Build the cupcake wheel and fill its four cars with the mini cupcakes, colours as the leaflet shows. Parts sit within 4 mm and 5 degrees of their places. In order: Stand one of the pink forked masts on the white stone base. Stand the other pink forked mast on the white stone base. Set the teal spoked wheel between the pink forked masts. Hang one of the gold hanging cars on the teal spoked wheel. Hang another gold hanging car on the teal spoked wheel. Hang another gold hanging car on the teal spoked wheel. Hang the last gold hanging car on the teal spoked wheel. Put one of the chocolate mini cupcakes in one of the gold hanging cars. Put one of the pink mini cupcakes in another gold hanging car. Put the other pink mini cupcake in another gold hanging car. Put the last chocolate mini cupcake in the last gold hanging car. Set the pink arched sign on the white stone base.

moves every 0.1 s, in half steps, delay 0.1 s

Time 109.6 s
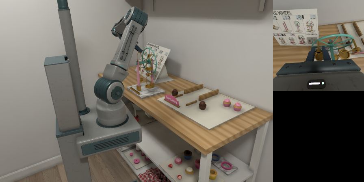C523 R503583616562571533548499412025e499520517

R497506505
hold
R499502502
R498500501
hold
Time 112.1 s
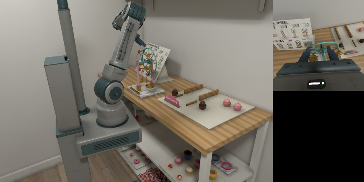C523 R508570607566569530542499409058e497514506

R616500437501516496500
R606518423501516496500
R595534413500516494500
R584548410500516494500e498486451
R575560408501516496500e499490457
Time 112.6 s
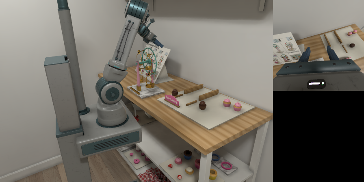C523 R537570592571567521529499404058e500510493

R567568406501516498500e501492465
R560574406499516496500e503496472
R555580409499516496500e511500480
R554584412501514496500e519508487
R552586412501514496500e530512488
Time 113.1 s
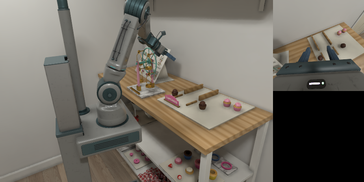C523 R555587569576564511516498401058e500508485

R549588411501514498500e539518492
R545588412499514498500e547522492
R540588407499514496500
R533588405501514496500
R528586402501514496500
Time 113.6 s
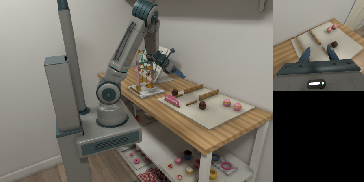C523 R568611544579561501502499400058e510513482

R527584406501512498500e561540482
R526580417499512498500e567548480
R528572433499510498500
R529560459
R526544479
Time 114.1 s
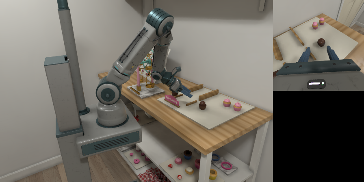C523 R574630523580559493492500400058e526523478

R518526491
R510512497
R504504499
hold
hold
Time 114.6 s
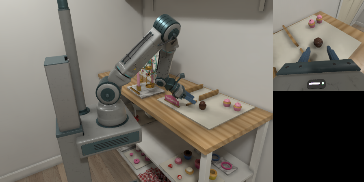C523 R579639519580559492491499400058e532529477

hold
R510508499
R520518499
R534530497
R541534498502502499500
R541532498
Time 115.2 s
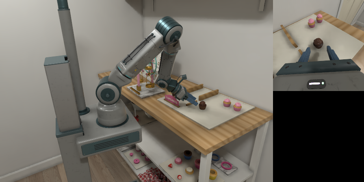C523 R583642518580559492491499400058e534532477

R536526497
R524516498
R514510498
hold
hold
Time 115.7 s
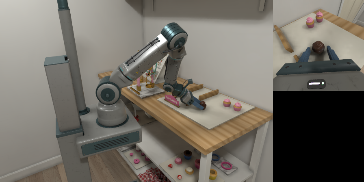C523 R590648518580559492490500401058e539538477

hold
R500500500500500500482
hold
hold
hold
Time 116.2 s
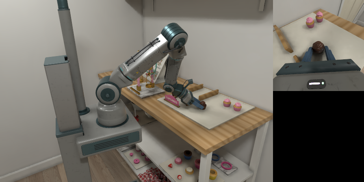C523 R590648518581559492490500401042e539538477

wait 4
R500488500
R498476501
R493458506500496500500e475468490
R486450516500492500500e466460490
R476444527500490500500e460454498
